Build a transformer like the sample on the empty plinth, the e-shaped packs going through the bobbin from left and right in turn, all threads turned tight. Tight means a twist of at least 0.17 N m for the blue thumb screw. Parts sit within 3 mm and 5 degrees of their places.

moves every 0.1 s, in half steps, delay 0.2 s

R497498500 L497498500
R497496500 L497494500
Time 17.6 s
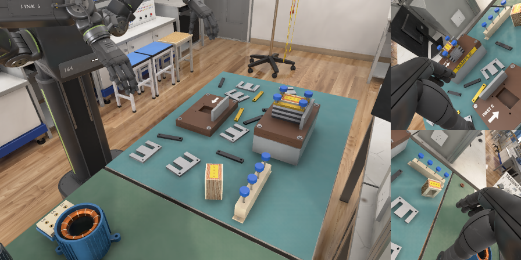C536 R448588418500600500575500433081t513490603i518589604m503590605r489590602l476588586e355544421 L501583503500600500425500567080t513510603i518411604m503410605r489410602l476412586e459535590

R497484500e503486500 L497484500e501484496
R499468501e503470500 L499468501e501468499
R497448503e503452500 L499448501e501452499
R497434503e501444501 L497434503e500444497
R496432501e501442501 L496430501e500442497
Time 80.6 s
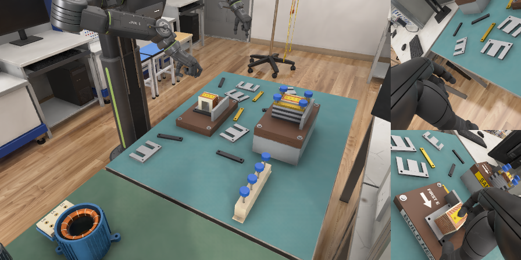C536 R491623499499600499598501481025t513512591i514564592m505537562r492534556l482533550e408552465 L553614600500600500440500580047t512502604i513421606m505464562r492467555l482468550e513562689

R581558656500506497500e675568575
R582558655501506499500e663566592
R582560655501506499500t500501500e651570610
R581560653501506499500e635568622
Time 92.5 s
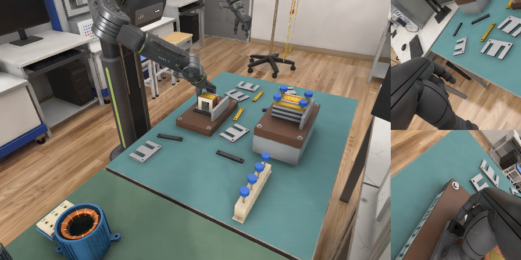C536 R503651497500599487559511580014t514521591i514558592m505536562r491534556l482533549e431563470 L553614600500600500440500580047t512502604i513421606m505464562r492467555l482468550e513562689

R497496500
R497490500l501499500
R496480501
R496468504500498500500
R494454506500494500500e493476496
R493438507500490500500e489466494
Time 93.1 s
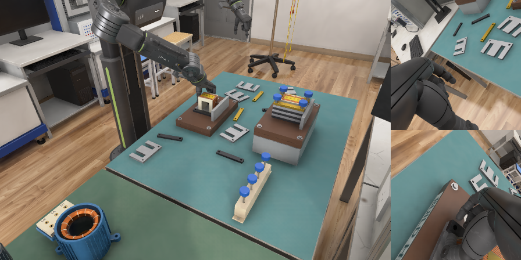C536 R503649497500599487559511580014t514521591i514558592m505537562r491534556l482533550e431563470 L553614600500600500440500580047t512502604i513421606m505464562r492467555l482468550e513562689

R493424507500488500500e484458493
R493430507500488500500e486464494
R493444507
R496466504
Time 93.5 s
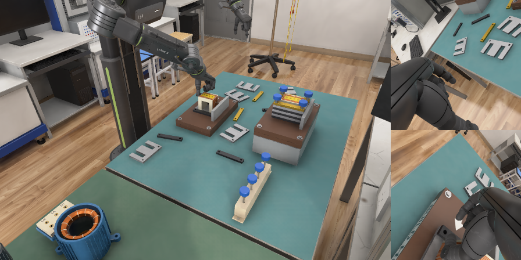C536 R503641498500599487556511582014t514521591i514558592m505537562r491534556l482532550e429558469 L553614600500600500440500580047t512502604i513421606m505464562r492467555l482468550e513561689

hold
hold
hold
hold
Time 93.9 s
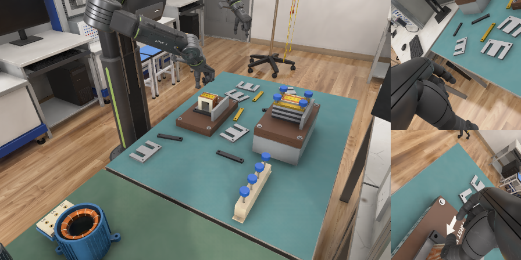C536 R502634499501599487553511584014t514521591i514558592m505537562r491534556l482532550e427554468 L553614600500600500440500580047t512502604i513421606m505464562r492467555l482468550e513561689

Rt500500501i500501502
Rt501495507i499507508
Rt500484513i498518513
Rt501475512i499524510
Rt498475505i500520503
Ri501512498
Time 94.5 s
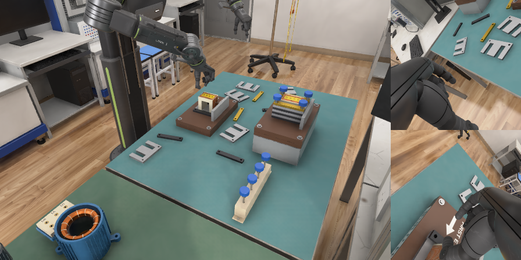C536 R502634498501599487553511584024t515515598i513567601m505537562r491534556l482532550e427554468 L553614600500600500440500580047t512502604i513421606m505464562r492467555l482468550e513561689

hold
hold
Rt500499500
Rt500499500
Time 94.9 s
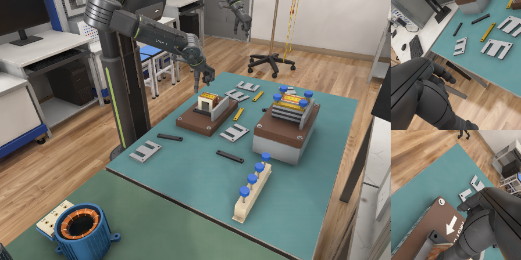C536 R502634498501599487553511584059t513490603i513586605m505537562r491534556l482532550e427554468 L553614600500600500440500580047t512502604i513421606m505464562r492467555l482468550e513561689

R500498503t500508501i500496500
R506498509503506500500t500504501i500495500
R518496519503518500500t500505501i500497500
R535496536506536503500t500504500i500501499
R556500554508552503500i500503498
R575508570510570504500i500503498e582480534
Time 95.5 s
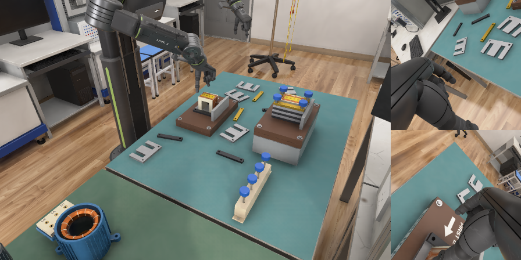C536 R504634500500599488557510582049t513495605i513578607m505537562r491534556l482532550e428554469 L553614600500600500440500580047t512502604i513421606m505464562r492467555l482468550e513561689

R589516584511582503500t500506501i499500500r500500499e594490544
R597524593513590501500t499500500i500507498e599514552
R598530600514594497500t500499500i500503498e594542556 Le501500499
R600532601516596493500i500503498
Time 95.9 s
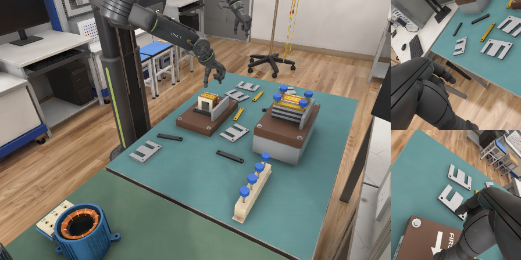C536 R515635510493600494583509556043t513501605i513577607m505537562r491534556l482532550e439551473 L553614600500600500440500580047t512502604i513421606m505464562r492467555l482468550e513562689

R601534600516598490500i500501499
R603532598514598489500i500503499
R601532597513598487500e580598598
R594532593510592487500t500502500e580584612
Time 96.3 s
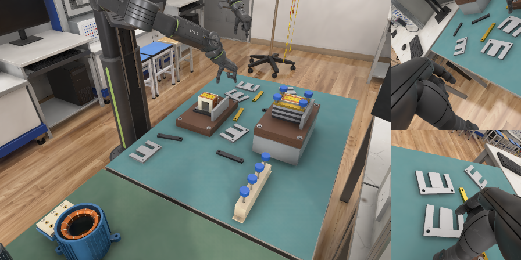C536 R531641526493600506599506509045t513499605i513577607m505537562r491534555l482532550e454559482 L553614600500600500440500580047t512502604i513421606m505464562r492467555l482468550e513561689

R583532584509584486500t500515501i500493501m500500499r500500499l500501499e571572618
R565532568506568489500t501528498i501479500m500500497r500500497l500500498
R546530550504550490500t502532496i502473498l501500498
R528530531501532493500t500486499i500514497m500500502r500500501l500500501
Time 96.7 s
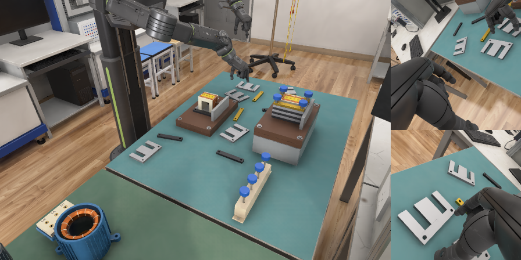C536 R547646541503599513592502461035t513507605i513572608m505537561r491534555l482533549e466573498 L553614600500600500440500580047t512502604i513421606m505464562r492467555l482468550e513561689

R514524517500518494500t499484501i498517498m500500503
R504516507t499496500i498506498
Rt499503499i499498498r500500501
Rt500498499i500502498
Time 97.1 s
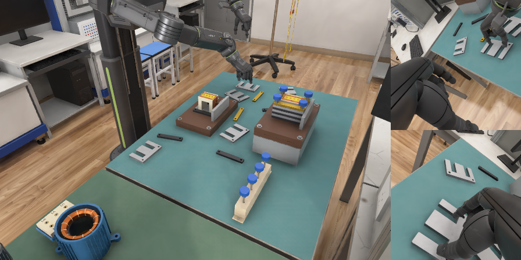C536 R552651546508599513584500445031t513509605i513570608m505537562r491534555l482533549e471579510 L553614600500600500440500580047t512502604i513421606m505464562r492467555l482468550e513561689

Rt500488500i500511499
Rt500485500i500513499
hold
hold
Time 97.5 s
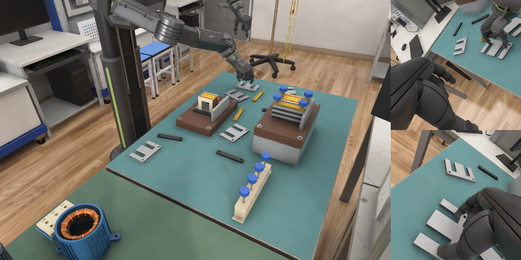C536 R552651546509599512583499445035t513507604i512573605m505537562r491534555l482533550e472580511 L553614600500600500440500580047t512502604i513421606m505464562r492467555l482468550e513561689

R499506499501502501500
R499514499
R497522500
R497526500
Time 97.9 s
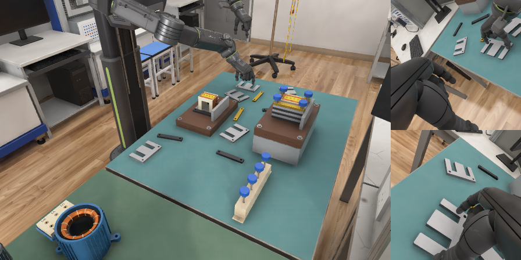C536 R552652546509599513583500444047t513499604i512580605m505537562r491534555l482533550e472580511 L553614600500600500440500580047t512502604i513421606m505464562r492467555l482468550e513561689

R496526499
R496524499
hold
hold
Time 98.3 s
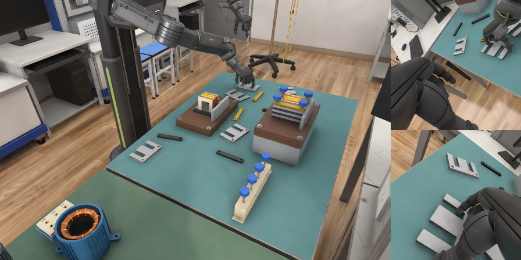C536 R552656546508599513583500444047t513499604i512580605m505537562r491534555l482533550e471583513 L553614600500600500440500580047t512502604i513421606m505464562r492467555l482468550e513561689

hold
Rt500501500
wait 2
Rt500506500i500494500
hold
Rt500507500i500493500
Rt500507501i500493501
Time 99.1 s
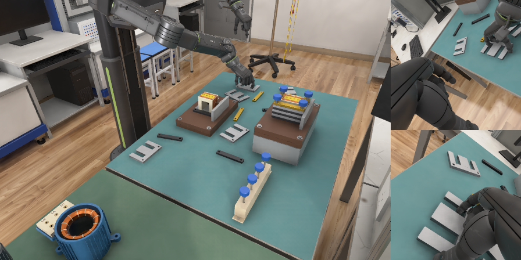C536 R552657546508599513583500444047t513498604i512579605m505537562r491534555l482533550e471584513 L553614600500600500440500580047t512502604i513421606m505464562r492467555l482468550e513561689

Rt500502501i500492501
Rt500508501i501492501
Rt501523499i502478498m500500498r500500498l500500499
R497504500t502537494i503466493m500500497l501500498
Rt503541492i504463491r500500497
Rm500500497l501501498
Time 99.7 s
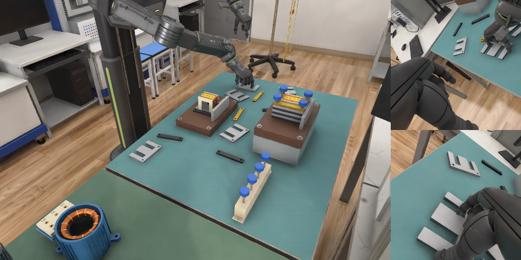C536 R552657546509599513583500444041t513502604i513574605m505537562r491534555l482533550e471584513 L553614600500600500440500580047t512502604i513421606m505464562r492467555l482468550e513561689

R499500499t503539492r500500498l501500498
R499494499t502539492m500500497r500500498l500500498
R499486499i502463491r500500498l500500498
R497474500
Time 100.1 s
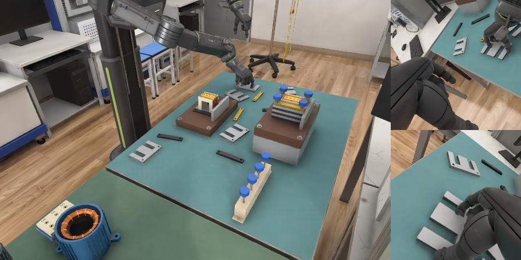C536 R552657546508599513583500444039t513503605i515573605m505537558r492534552l483533547e471584513 L553614600500600500440500580047t512502604i513421606m505464562r492467555l482468550e513561689

R493464496t504538492m500500498r500500498l500500498e503476483
R487462490
R476464476
R464464457t505538492m500500498r500501498l500501499
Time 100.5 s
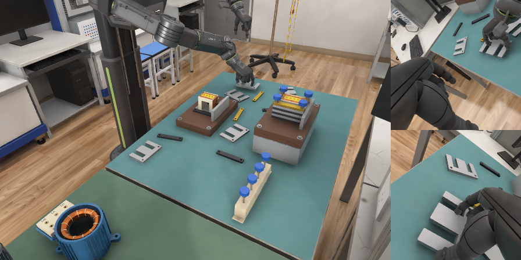C536 R552654546509599513583500444039t512504605i515573606m505537555r492534550l482533544e471582512 L553614600500600500440500580047t512502604i513421606m505464562r492467555l482468550e513561689

R445462433
R428456413e443462399
R414450399500498500500m500501499r500501499l500501500e427456389
R406446390e414450388
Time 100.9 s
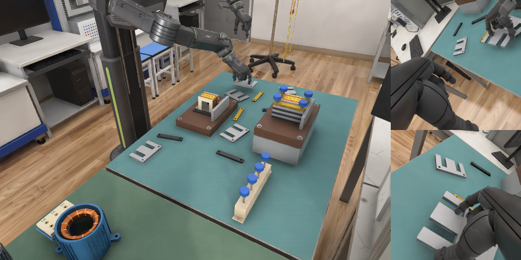C536 R546648539509599513583500444039t514504605i515573606m505537553r492534548l482534543e468578503 L553614600500600500440500580047t512502604i513421606m505464562r492467555l482468550e513561689

R403444388501498501500e402450392
R402444386501498501500e393450400
R402444386e387450412
R403446388e380450421
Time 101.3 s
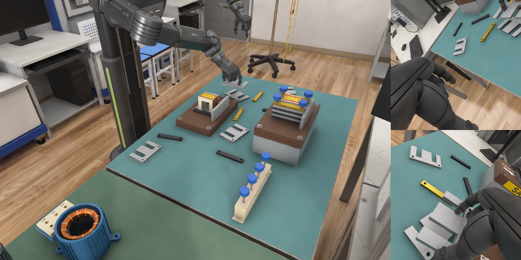C536 R532640522509599513583500445039t514504605i515573606m505538553r492535547l482535543e456571486 L553614600500600500440500580047t512502604i513421606m505464562r492467555l482468550e513561689

R409448396500498500500e384456437
R420454408e393464451
R431464422500498500500e410470465
R441478432t504539492r500501500
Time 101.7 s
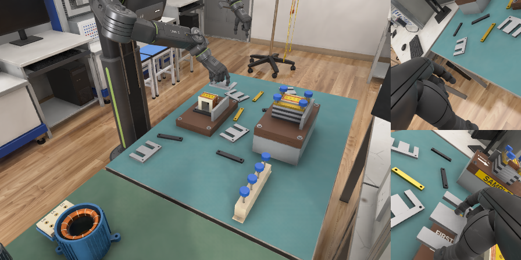C536 R518632505509599513584500445039t514504605i515573605m505538553r492535547l482535543e437564472 L553614600500600500440500580047t512502604i513421606m505464562r492467555l482468550e513561689

R440486430
R431492419
R424496409500498500500
R421498409e401486491
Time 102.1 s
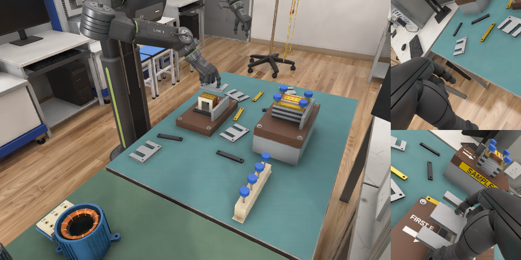C536 R508629494509599513584500446039t515503605i515573605m505538553r492536547l482535543e423560467 L553614600500600500440500580047t512502604i513421606m505464562r492467555l482468550e513562689

R430500420
R444502437
R459514453
R466528463499500501500
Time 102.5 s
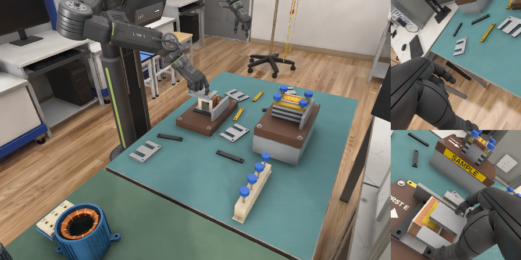C536 R496629480509599514585500447039t515503605i515573605m505538553r492536547l482535543e407558465 L553614600500600500440500580047t512502604i513421606m505464562r492467555l482468550e513561689

R472544469
R475554472
R483560480
R496558490
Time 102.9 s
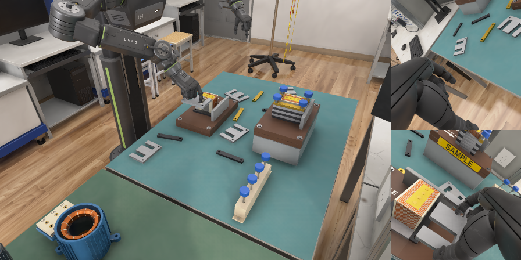C536 R491634474508599513585500447039t515503605i515573605m505538553r492536547l482535543e400559466 L553614600500600500440500580047t512502604i513421606m505464562r492467555l482468550e513561689

R507548501
R514536506
R514524509
hold
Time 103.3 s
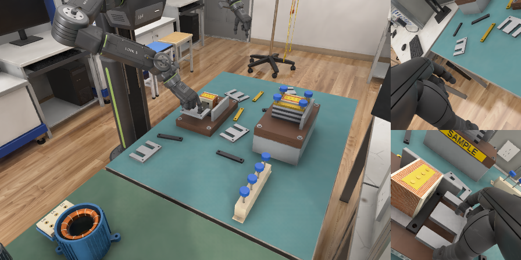C536 R491643472508599514585501447039t515503605i515573605m505538553r492536547l482535543e402562466 L553614600500600500440500580047t512502604i513421606m505464562r492467555l482468550e513561689

R503504506
R500498503
hold
hold
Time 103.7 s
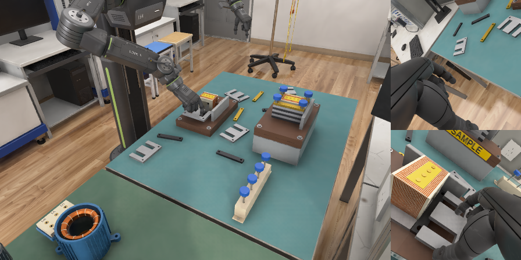C536 R493646473508599513585500447039t515503605i515573605m505538553r492536547l482535543e405564466 L553614600500600500440500580047t512502604i513421606m505464562r492467555l482468550e513561689

R504498499500498500500
R510500496500496500500
R516500499
R516500504
R514498511
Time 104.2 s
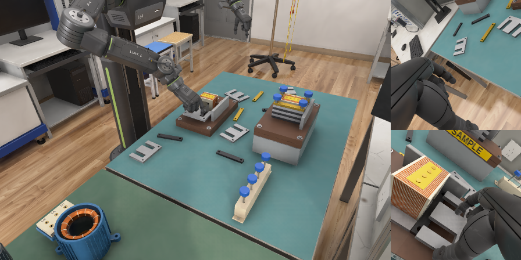C536 R493646473508599514585501447039t515503605i515573605m505538553r492536547l482535543e406565466 L553614600500600500440500580047t512502604i513421606m505464562r492467555l482468550e513561689

R510498516
R510498518e520498500
R510500521
R511502523
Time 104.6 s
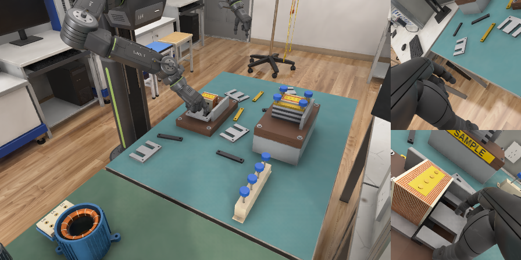C536 R496646474508599514586501448039t515503605i515573605m505538553r492536547l482535543e408565466 L553614600500600500440500580047t512502604i513421606m505464562r492467555l482468550e513561689

R513502524
R510504521
R508502517
hold
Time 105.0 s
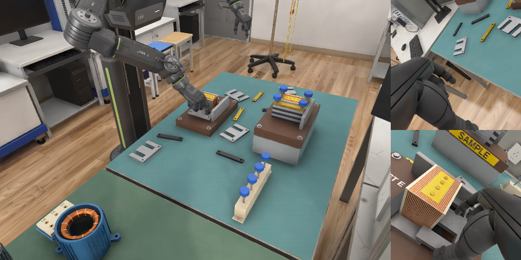C536 R498647477508599514586501448039t515503605i515573605m505538553r492536547l482535543e411565466 L553614600500600500440500580047t512502604i513421606m505464562r492467555l482468550e513562689

hold
R500498503
hold
hold
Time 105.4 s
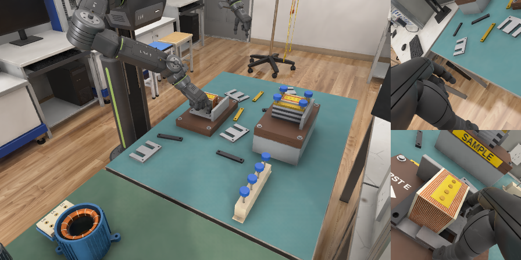C536 R499647479508599514586500448039t515503605i514573605m505538553r492536547l482535543e412566466 L553614600500600500440500580047t512502604i513421606m505464562r492467555l482468550e513562689

hold
R499500501t501530496i501471495
Rt500510500i499490500
Rt500499500i500501500
Rt500499500i501501500
Rt500499500i501502500
Rt501499500i501502500
Rt501497500i501504500
hold
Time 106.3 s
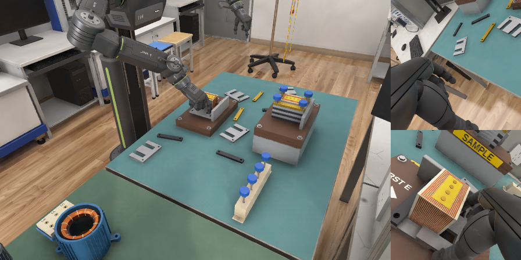C536 R499647479508599514586500448045t515500605i515577605m505538553r492536547l482535543e413566467 L553614600500600500440500580047t512502604i513421606m505464562r492467555l482468550e513562689

Rt500499500i500502500
Rt498500500i498501500m500499504r500500503l500499503
R497496500t498501500m500500505
R497490500501500499500i499500500m500499504
R497482497503500497500m500500502r500500502l500500501
R494478494t499500500m500499503l500500501
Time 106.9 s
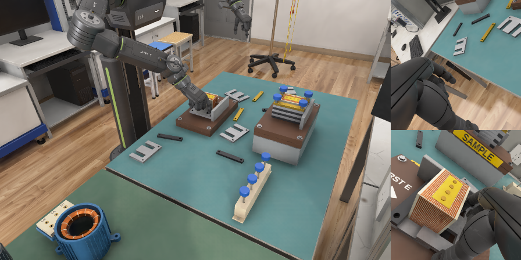C536 R499647479508599514586500448048t514498605i513580605m505537557r492536550l481534546e413566466 L553614600500600500440500580047t512502604i513421606m505464562r492467555l482468550e513562689

R494478489t499500500m500500504r500498503l500500501
R490482476501502499500i499500500r500498503l500500501
R488490462m500500502r500499503l501499503
R485496450r500499502
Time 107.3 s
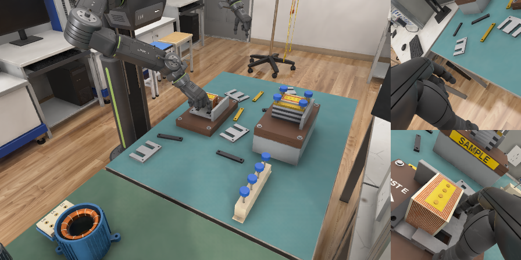C536 R499644478509599515586500448047t513499605i513580605m505536560r492535552l481534547e411565466 L553614600500600500440500580047t512502604i513421606m505464562r492467555l482468550e513562689

R483504449m500500501
R485516459r500500501
R486528474
R493530490
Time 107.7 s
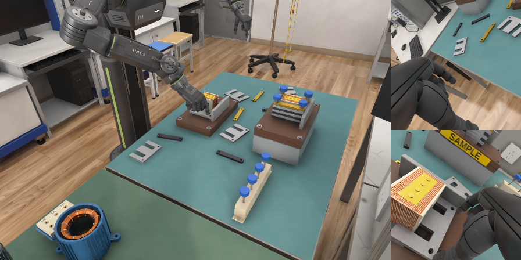C536 R497644471509598515585500448047t513499605i513580605m505536562r492534555l482533550e408564466 L553614600500600500440500580047t512502604i513421606m505464562r492467555l482468550e513562689

R499522501
R504512510
R508504517
R511500523
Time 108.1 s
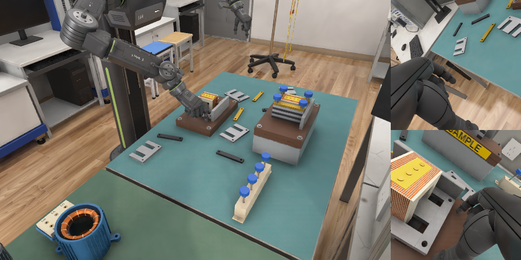C536 R496648469509598515585500448047t513499605i512580605m505537562r492534555l482533550e408565466 L553614600500600500440500580047t512502604i513421606m505464562r492467555l482468550e513562689

R514500526
R514500526e521500502
R513500524
R510498521t500501500
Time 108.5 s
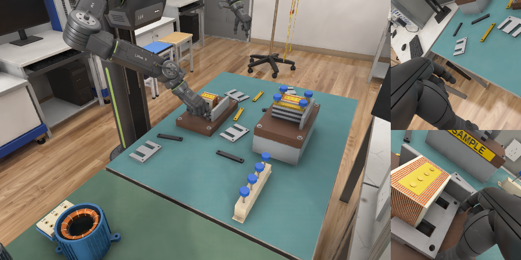C536 R498649472509598515585500448047t513498605i512580605m505537562r492534555l482533550e409566466 L553614600500600500440500580047t512502604i513421606m505464562r492467555l482468550e513562689

R510498518
R506498514
R504500510
hold
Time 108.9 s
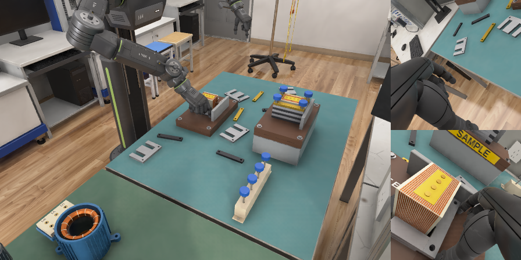C536 R500649475509598515585500448046t512499604i512580605m505537562r492534555l482533550e412567467 L553614600500600500440500580047t512502604i513421606m505464562r492467555l482468550e513561689

R499498501t501500500
R494496494i501500500
R492494489
R489486486
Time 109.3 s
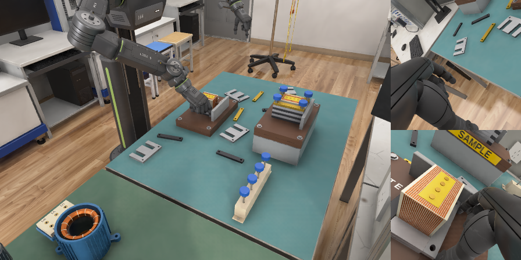C536 R500649476509598515585500447046t512499604i512580605m505537562r492534555l482533550e413567467 L553614600500600500440500580047t512502604i513421606m505464562r492467555l482468550e513561689

R486476486
R483456489
R482436490
R479420490
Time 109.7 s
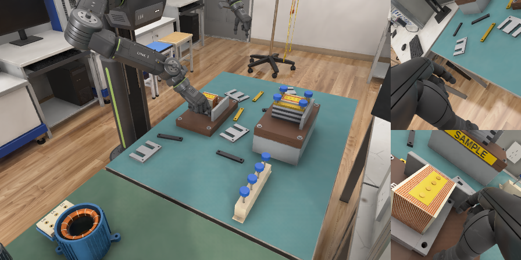C536 R499647474509598515585500447046t513499604i513580605m505537562r492534555l482533550e411566466 L553614600500600500440500580047t512502604i513421606m505464562r492467555l482468550e513561689

R480414491
R482426493
R487446496
R492468497e489484500
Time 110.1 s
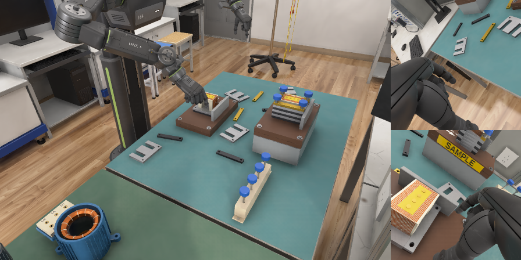C536 R496635472510598515585500447046t513499604i513580605m505537562r492534555l482533550e405560466 L553614600500600500440500580047t512502604i513421606m505464562r492467555l482468550e513561689

Re500490500
R497494500
hold
hold
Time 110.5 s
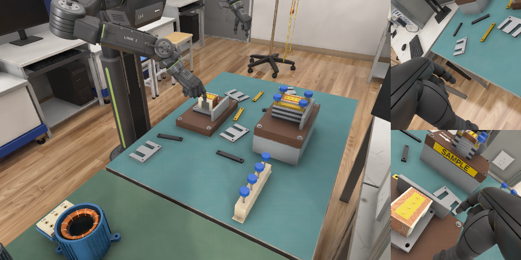C536 R495629471509598515585500447046t513499604i513580605m505537562r492534555l482533550e401557466 L553614600500600500440500580047t512502604i513421606m505464562r492467555l482468550e513561689

hold
Lt500501500i500498500
Lt500503500i500495499
Lt500507500i500493499
Lt500508499i500493499
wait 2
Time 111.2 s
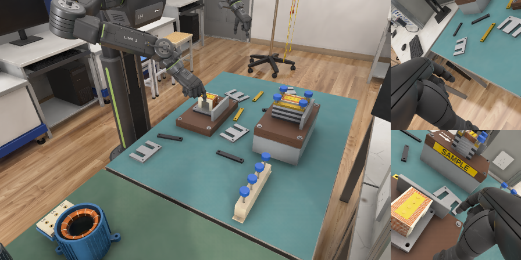C536 R494629471509598515585500447046t513499604i513580605m505537562r492534555l482533550e401557466 L553614600500600500440500580053t512505604i513415605m505464562r492467555l482468550e513561689

hold
Li500498499
hold
B502500496
B511502484
B523504466
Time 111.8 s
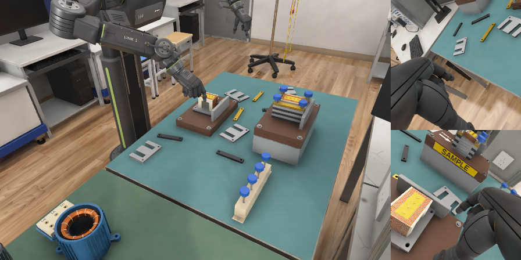C536 R494629471509598515585500447046t513499604i513580605m505537562r492534555l482533550e401557466 L553614600500600500440500580059t512511603i513414605m505464562r492467555l482468550e513561689

B535505450
B541505440
B543506437
B540506441
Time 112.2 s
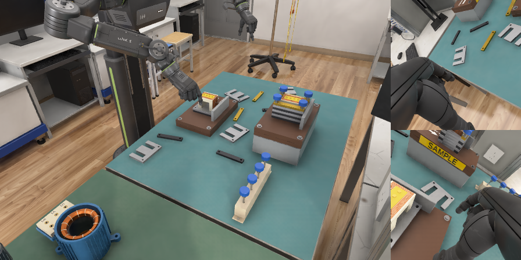C536 R490629463511598514580500440046t513499605i513580605m505537562r492534555l482533550e398557464 L560614586500600500447500585059t512511603i513415605m505464562r492467555l482468550e528561677

B533505452
B521503469
hold
hold
